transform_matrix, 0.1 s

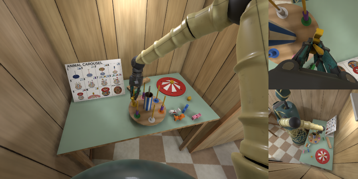R 651 27 130, -30 9 -95, 27 96 0, 15. Base. Head 3 43. Camera 133 3 674, 73 3 -68, 5 -100 0
matrix: -0.914 0.269 -0.304 0.651 0.254 0.963 0.086 0.027 0.315 0.001 -0.949 0.130; gripper: 0.015
base: 0.000 0.000 0.000
head: 0.047 0.749

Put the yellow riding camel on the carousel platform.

matrix: -0.916 0.270 -0.298 0.651 0.255 0.963 0.087 0.026 0.310 0.004 -0.951 0.099; gripper: 0.000
head: 0.048 0.750
